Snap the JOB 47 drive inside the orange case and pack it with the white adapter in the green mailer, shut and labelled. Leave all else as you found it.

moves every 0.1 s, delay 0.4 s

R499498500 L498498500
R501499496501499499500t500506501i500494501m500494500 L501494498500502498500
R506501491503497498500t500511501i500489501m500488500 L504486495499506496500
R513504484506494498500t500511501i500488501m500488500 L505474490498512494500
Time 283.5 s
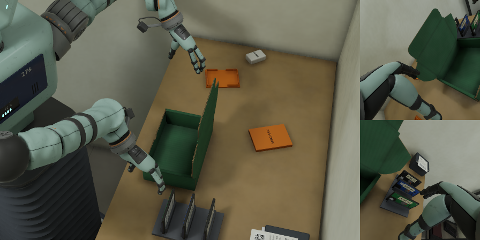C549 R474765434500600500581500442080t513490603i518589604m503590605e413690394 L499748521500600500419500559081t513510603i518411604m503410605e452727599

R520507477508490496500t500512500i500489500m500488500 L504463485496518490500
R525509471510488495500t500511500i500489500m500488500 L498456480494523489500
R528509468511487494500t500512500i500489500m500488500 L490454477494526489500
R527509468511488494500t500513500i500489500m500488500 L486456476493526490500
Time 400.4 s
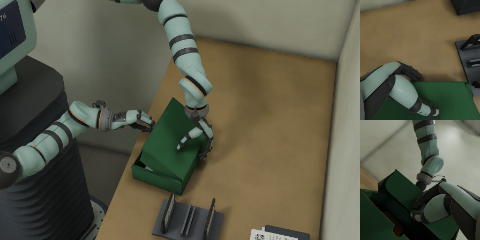C549 R476777485574568499567427487002t513530604i518547606m504543603e390746427 L503784470449576460421440489069t515502604i518420606m504421605e479708549

Rt500506498i500495498 Lt499481501i500512501m500507499
R501500499t500505498 L497501499500501499500t499478501i500513501
R501505499501500499500i499497499 L497502500501501497500t499481500i500508500m499507499
R501509499e502500503 L495503500501501494500t498489500i500502500
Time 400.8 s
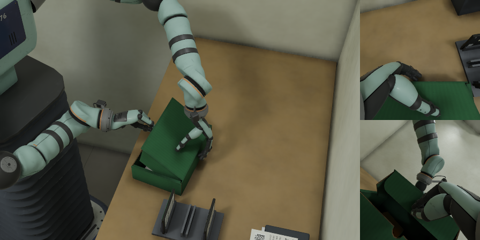C549 R476777485574568499567427487000t513533605i518543606m504539604e390746427 L503784470449576460420441489069t514502605i518420606m504421606e479708549

R500511499 L494503499501501492500t497493498i500501499m499509500
R498512500 L494504499502501490500t496498499i500499499m499508500
R497512501i500497499 L494505499502500489500t496501499i500498499m499507500
R495509501 L494505499502500489500t496502500i500496500m499506500
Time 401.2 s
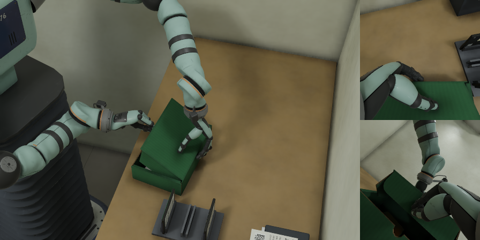C549 R476778485574567499566426486000t513534604i518542605m504538603e390746427 L503784470451578460419443489051t517491606i518433607m504422605e479708549

R493503502 L494506498502499489500t497502500i500496500m500505500
R491498503 L494507498503499489500t497502500i500497500
R489494504500500501500 L494507498503498489500
R489493504500500502500 L493507497503498488500
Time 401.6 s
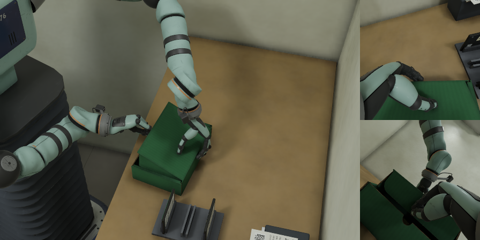C549 R474784486574567499566426486000t513533605i517542605m504537603e388749429 L502785470462584462411455490053t516492605i518431606m504424605e479706549

R488493504501499502500e499499496 L493506498502498488500
R489494504501499502500 L495506499502498490500t497499500i500495500m500496500
L495508498502498494500t496502500i500492500m500491500
L496508497t495501500i500494500m500493500
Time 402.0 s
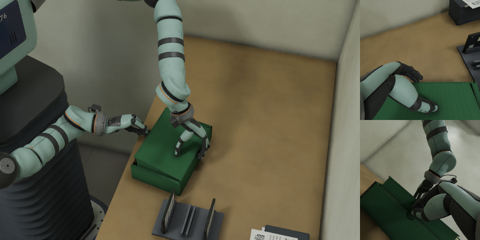C549 R470783488573568499567427486000t513534604i518542605m504540604e386750428 L502786469476590463406469487059t515499605i518427606m504427605e479706547

R500499498 L499502499t494505500i500491500m500490500
L502493502t493504499i500492499m500491500
Rt500504499i500498499 L506483504501500497500t493504499
L507476505t498502499
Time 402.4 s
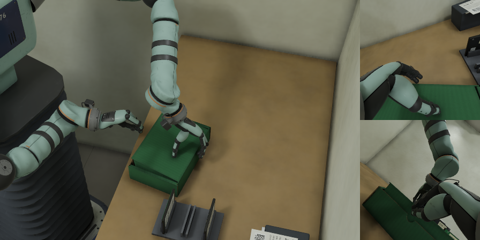C549 R466782489572570500569429486000t513534604i518542605m504541604e386750428 L501786469485592464404478484070t517505604i518422606m504422606e479706546

L505479504t502500500
L503486502
L501493501
hold
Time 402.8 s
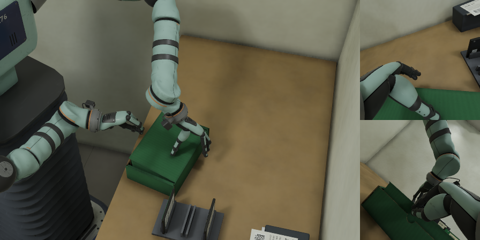C549 R467782489572570500569429486000t513534604i518542605m504541604e386750427 L503783470486593465403480484081t510509604i518415605m504413606e480703547

hold
Rt500504498
R499496499500501500500
R500489497499504501500
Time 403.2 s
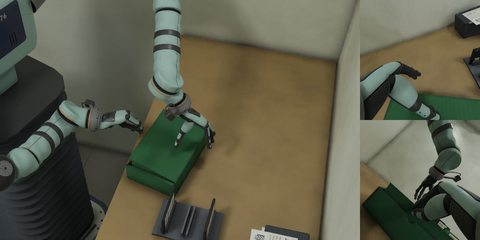C549 R467782489572570500569429486000t512533605i518540605m504541604e386750427 L505777471487593465403481484081t512509604i518415606m504412606e480699549

R505484495499506503500
R514486491501504507500i500501500
R519492489502502508500e512487497
R515499491502501506500t500504499e510489498
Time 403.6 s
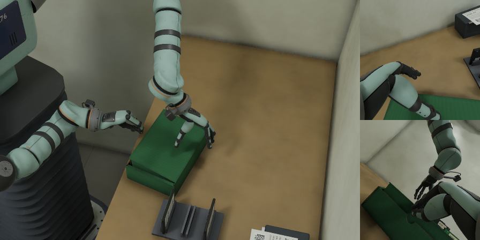C549 R467781489571570499569429485000t512533604i518540605m504541604e385751428 L505777471487593465403481484081t512509604i518415606m504412606e480699549

R508503495501501504500e506495500
R503502497
hold
R498498500
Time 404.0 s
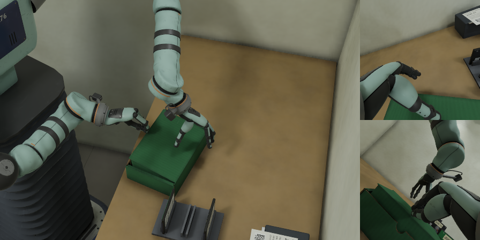C549 R472777485565576496574435481000t512533604i518540605m504541604e388748428 L505777471487593465403481484081t512509604i518415605m504412606e480699549

hold
R499499500
R499501500i501501500
R498503500
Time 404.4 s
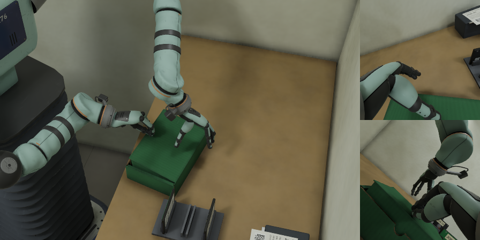C549 R475778484562578496576438480000t512533604i518540605m504541604e390747428 L505777471487593465403481484081t512509604i518414605m504412606e480699549

R498505500t500504498i500500499m500499500
R499506499t502517492i499490495m500494497
R500506499t504527483i498482489m501489494
R501507499t505529480i497480487m501488493
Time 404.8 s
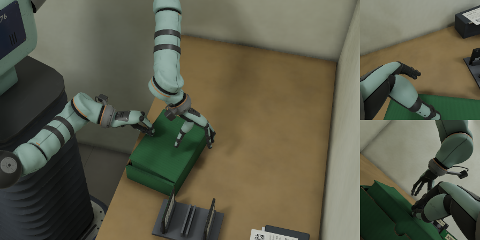C549 R475779484562578496576438480000t512534604i518541605m504541605e390747428 L505777471487593465403481484081t512509604i518414605m504412606e480699549

R500508499t504523485i496485490m501490494
R499499499t504515492i498488493m502492496
Rt503509496i499490495m501493497
Rt502505498i500494497m500494497
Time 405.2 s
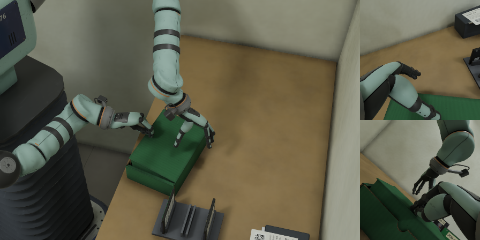C549 R474780484563578496576438480000t512540601i520537604m503541605e389747428 L505777471487593465403481484081t512509604i518414605m504412606e480699549

Rt502501500i500498499m500496498
Rt502496503i501501501m501498499
Rt502495503i502502502m501498500
R498499499t501495502m501499499 L499499499500500501500t500494501i500501500m500502500
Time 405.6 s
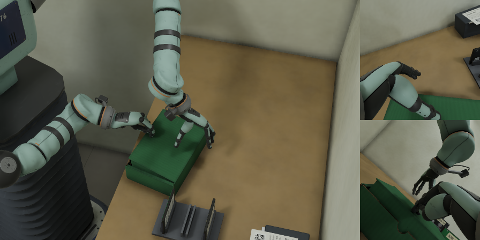C549 R475780484562578496576438480000t512546599i517535602m504541605e389747428 L505777471487593465403481484081t512509604i518414605m504412606e480699549

R496497500t500489502i502506502m500504500 L499501495499502505500t500493501i500503500m500504500
R494494501500499499500t499478503i502516504m499514501 L498503491499503510500i500503500
R493492502499499498500t498470503i502525503m500525502 L497505487498504515500i500500499m500504500
R492493503t498471503i502525503m499521502 L497507485497505517500i500498499m500504500
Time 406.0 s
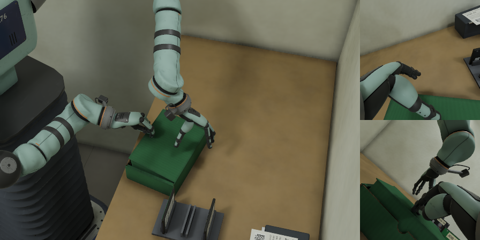C549 R475780484562578496576438480000t512544600i518538604m503541605e389748428 L505777471487593465403480484081t512509604i518414605m504412606e480699549

R492496504500500498500t500481501i501517501m501512499 L495509490498504512500i500497498
R494500503500501498500t501488501i499511499 L493510496499502505500t500497501i500494499m499500500
R496503502t501496501i499509498 L493509500t501486501i500501500m500503500
R498505502500502500500t501500501i499507498 L494507501t500501500i500497499m500501500
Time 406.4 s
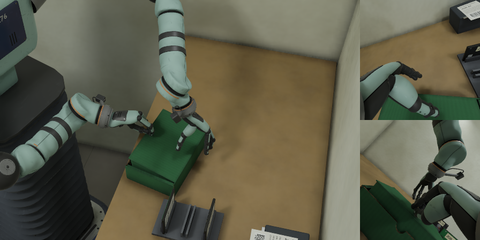C549 R473778485564577496575437481015t511528602i520553608m502558607e388748428 L504780467469588464408463489070t512502605i518421607m504417606e480703546

R499506501i499504498 L496504501500500499500i500500499
R501507499500501500500i499499498 Lt500505499
R503507498 Lt500504499i500500499m500499500
R504506497t501501501i499498499e505496501
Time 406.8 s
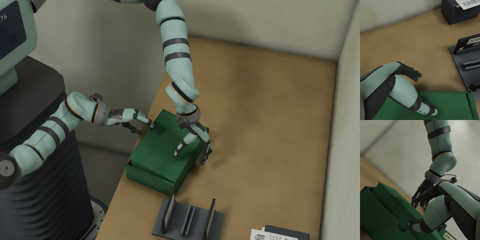C549 R471779486565576495574436480040t511512603i519565609m503564605e387750430 L502784465461585464411456492063t513495606i518420607m503420606e479706545

R506503496
R507501495
R507500496t501500500
R508499495
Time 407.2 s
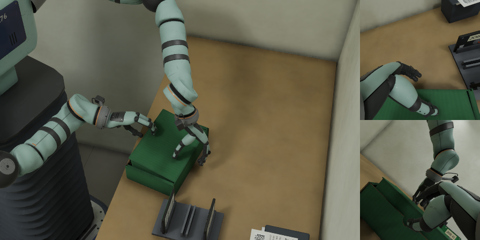C549 R472782486565576494574436479038t511513604i518565606m503565605e387750431 L502785465462585464410456492069t512501605i518419606m504420606e479706545

R508498495 L499498500500500502500
R507499496 L500497500500500505500
R505498497 L501497500499500507500
R504496497t500501500 L501497500499500507500
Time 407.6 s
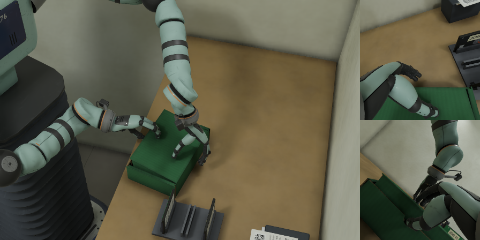C549 R475784484564576494574436479038t512514605i518565606m503565605e389749431 L501785465462585464410456492070t512502604i518419605m504419606e479706545

R502493497t500502500 L501496500499500506500
R501491498 L500497500499500505500m499502500
R500490499t500504500 L499498500500499503500m499503500
R500490499t500505500e504495497
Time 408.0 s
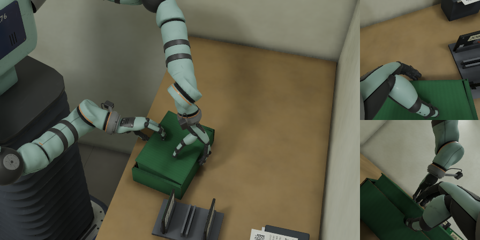C549 R479783482564576494574436479040t513512604i518565606m503565605e390747431 L502785465455581463414449493071t512502604i518419605m504418605e479707545

R500490499 L498498500m499504500
R500491499t499505500 L498498500500500500500m499505500
R500494499t499505500
Rt499506500
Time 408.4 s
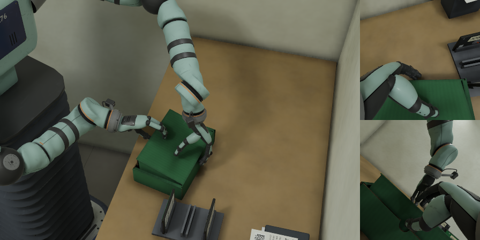C549 R480780482564576494574436479041t513511604i518565606m503565605e391747430 L502784465450578462417444493071t512502604i518419605m504417605e479708545

Lm499506500
hold
Lm498507500
hold
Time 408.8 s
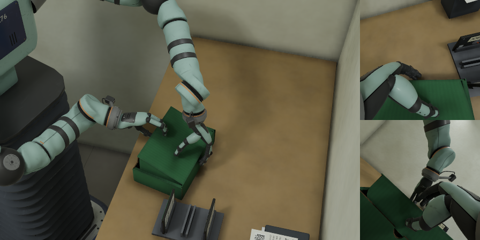C549 R480777482564576494574436479039t513513605i518565606m503565605e392745429 L502784465450578462418444493071t512502604i518419605m504417605e479708545

Rt499504499
R500498499 Lm499507500
R501494498 Lm499508500
R502490498
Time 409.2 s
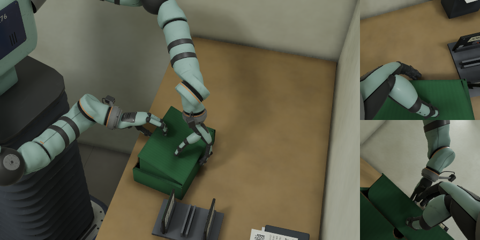C549 R480777482564576494574436479038t513514605i518565606m503565605e392745429 L503784465450578462418444493071t512502604i518419605m504418605e479708545

R502488498499499499500
R502487497 Lm499508500
R502487497
R500487499500500500500e504493497 Lm499509500
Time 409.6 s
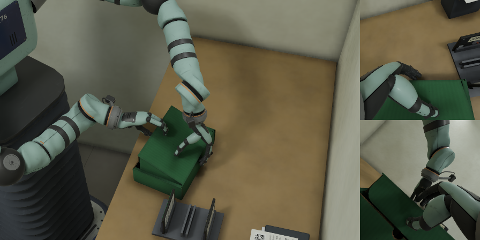C549 R480776482564576494574436479037t513515604i518565606m503565605e392745428 L503784465450578462418444493071t512502604i518419605m503418605e479708545

R496489501 L498499501
R491491503t499500500i500503500m500504500 L499500500
R487494504t499496500i500506500m500506500 L500501500501499499500t499497501
R483497505500500501500t499494500 Lm500504500
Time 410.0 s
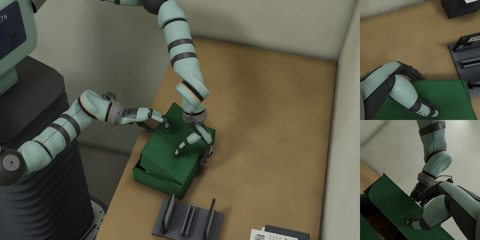C549 R481772481564576495574436480038t513514604i518565606m503565605e393743427 L503784465450578462418444493071t513503604i518419605m503419605e479708545

R478500505501500502500t499494500 L500499500t499496501m500502500
R473502503501501504500t500495500e489510497 L500499499500499499500m501500500
R470505498501504508500t501498500e487512498 Lm501498500
R470508494501506511500 Lt499497500m501495500
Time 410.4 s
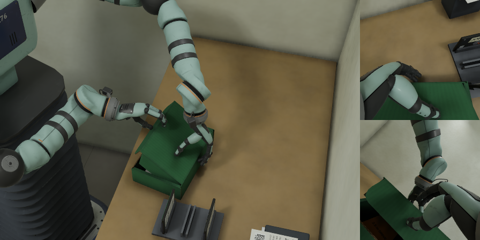C549 R477768483564577495574436480043t512513604i518568606m503569605e391745426 L503784465450578462418444492070t513504604i518419605m503424605e479708544

R470509492502506512500 Lm500495500
R471509492502506512500 L499499500500500501500
R477508493501506510500 L501499500500499504500
R485505495500504507500 L502498500500497508500m500499500
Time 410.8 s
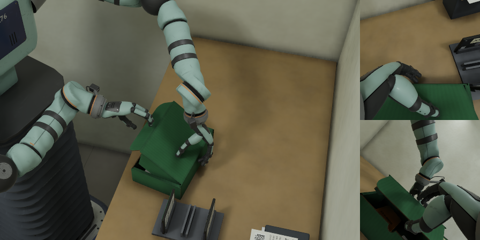C549 R466771483556582494579444476050t512508604i518571606m503570605e384751426 L504784465451578462417444492068t513502605i518419605m503424605e479708544

R492502498 L503497499499496511500t500501500
L504496499499496512500
L503497499499495512500t500502500
L503496499500494511500
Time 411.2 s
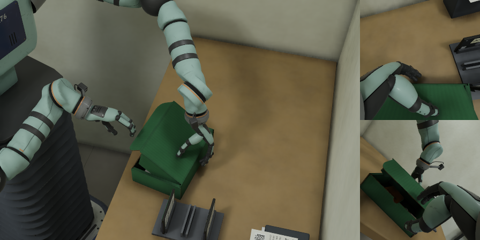C549 R454775480542591492585458468050t513508604i518571606m503570605e377757428 L504784465448576461420440491068t512500605i518419605m503420605e478709543

R499498500 L502497499500494509500
L501497499500495507500
hold
hold
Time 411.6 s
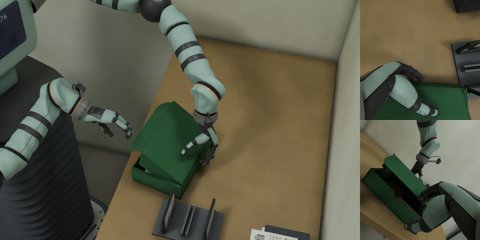C549 R453776479540591492585459467050t513508604i518571606m503570605e376757428 L506784464438565456434426486070t512502605i518419605m503420605e477712538

hold
R504498500499498494500t500496500i500504499m500504500e505493492 L497498501500499501500
R509497500498496487500e509488487 L496497502
R515496499496494481500i500503500e510486485 L496497502500499501500
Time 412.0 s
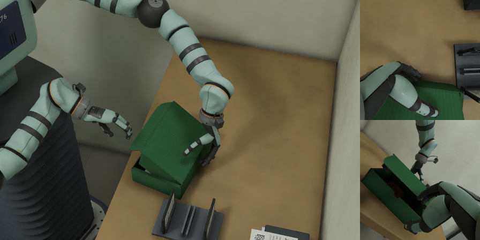C549 R453776479540591492585459467050t513508604i518571606m503570605e376757428 L507783464435559452441421482070t512502605i518419605m503419605e476713536

R519496500495493477500e512485488 L496498502500499502500
R520496500495494478500
R519496501495496481500
R518497502495500485500
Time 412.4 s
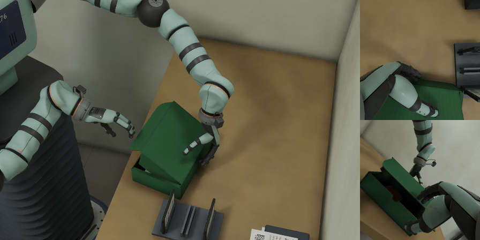C549 R457775479552585491580447472056t512505604i518574605m503573605e379753423 L506783464435558452442420482070t512502605i518419605m503419605e477713537

R518497502496503489500
R515495501497503492500
R511492500497502494500
R507488500498501495500 L498498500501499500500
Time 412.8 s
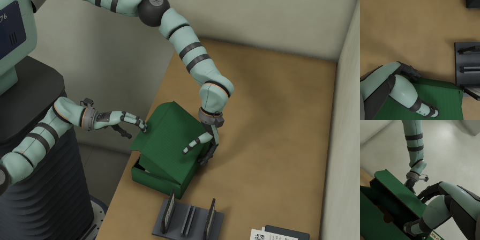C549 R466773479575566490564425482057t512504604i518574606m503574605e383750423 L506782465434557451444419481070t512502605i518419605m504419605e477713538

R503485500e507494499
R502484499500500497500e506493497 L498498500500500500500
R502485498499500497500e505494497 L498498500m499501500
R502486498499500497500
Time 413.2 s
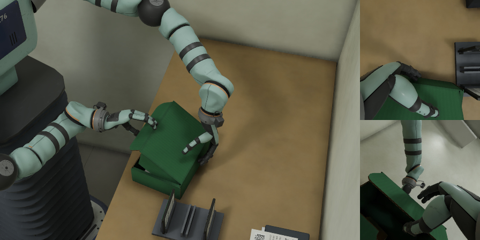C549 R474771480583554483552416485057t512504604i518574606m503574605e387750429 L506782465434557451444419481071t512502605i518419605m504419605e477713537

R502488498
R501492499
R499496499500500499500
R498498500
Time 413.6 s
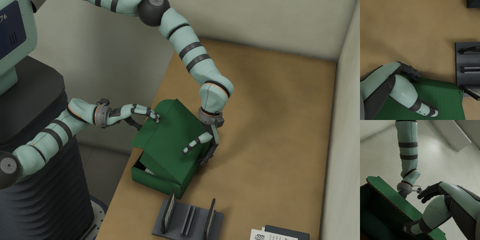C549 R476764479585550483548413485057t512504604i518574606m503574605e389747428 L506782465434557451444420481070t512502605i518419605m504419605e477713538

hold
R499498500
R501494499
R503490497499500499500
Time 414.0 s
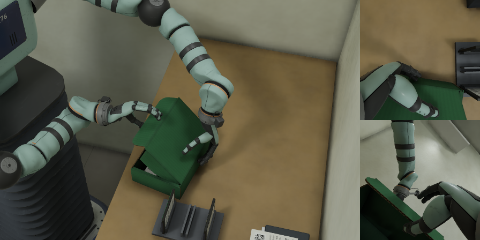C549 R477762479586549483547413485057t512504604i518574606m503574605e390747427 L506782465434557451444419481070t512502605i518419605m503419605e477713538

R505487496
R506486496500500499500
R505486496500500499500
R505487496
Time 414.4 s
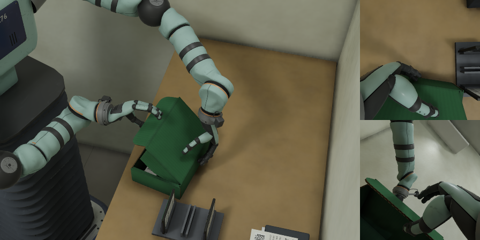C549 R477761479586548483546413486057t512504604i518574606m503574605e390746427 L506782465434557451444419481070t512502605i518419605m503419605e477713538

R505489496
R503491497e505493497
R495496500e501497497
R486501503t500504500i500498500m500497500
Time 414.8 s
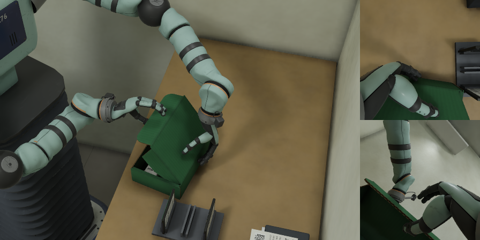C549 R481755477586547482545412486058t513504604i518574606m503574605e392743426 L506782465434557451444419481070t512502605i518419605m503419605e477713538

R480503504501500501500t500505500i500496500m500496500
R477505505501501503500m500496500
R473508504503502509500t500505500i500499500m500499500 Lm500500501
R469511503505502516500t501515499i500492500m500495500e484513498
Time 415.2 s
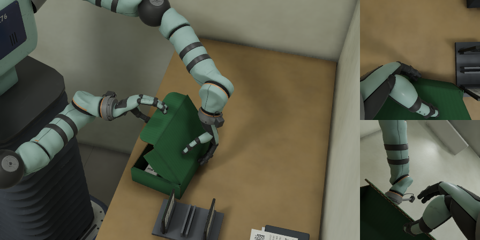C549 R480753477586547482545412486057t513504604i518574606m503574605e393742425 L506782465434557451444419481070t512502605i518419605m503420605e477713538

R468516502506502519500t500503500i500498500m500499500e483514499
R471522500506503520500t500497500e481517503
R477528497506504519500i500503500e482516505 Lm500501500
R485531495506504518500e486511504
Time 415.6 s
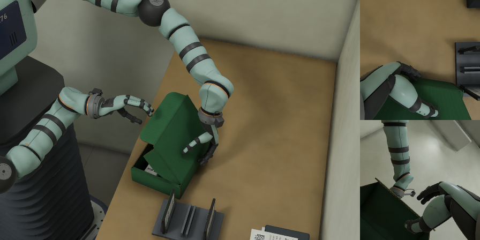C549 R468758479578560483557420481046t513512604i518570606m503570605e385749424 L506782465434557451444419481070t512502605i518419605m503419606e477713538

R496530491505503516500e493505500 Lm500501499
R505525489504501513500e500499497
R509518489503500509500e504495495 Lm499501499
R508511491503501506500e505494496
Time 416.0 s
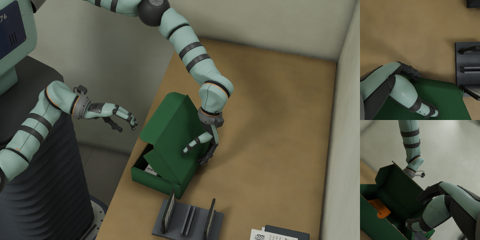C549 R458769478560579486574439473046t513510604i518569606m503569605e379754425 L505782465434557451444420481071t512502605i518419605m504419606e477713538

R504504495e503497498
Lm500499500
hold
hold
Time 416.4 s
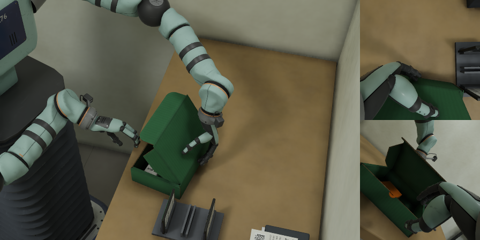C549 R460781474543590490584456467048t513509604i518570606m503569605e378754424 L506782465434557451444419481070t512502605i518419605m503420605e477713537

R499499500 Lm500500501
R499499500
R503498498t500499500i500501500m500501500
R510498494
R517498490499501499500
R522499487
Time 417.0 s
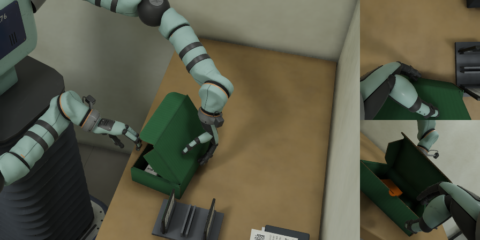C549 R461781473543590490584456467048t513509604i518570606m503569605e378754424 L505782465434557451444419481071t512502605i518419605m503419605e477713538

R523500487500502499500e514487498
R522501488e514488499
R519505489501502502500e513490501 Lm500500499
R515509491504502508500
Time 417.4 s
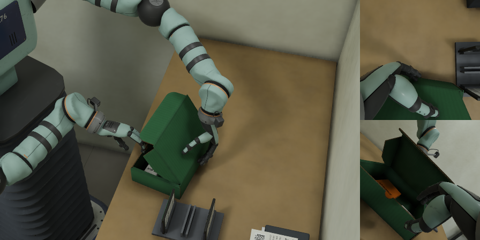C549 R467781470543589489583456467049t513508604i518570606m503570605e382751424 L505782465434557451444420481071t512502605i518419605m503419606e477713537

R510511494507502514500
R505513496508502517500 L498498500
R501513498508502517500
R498513499507501516500
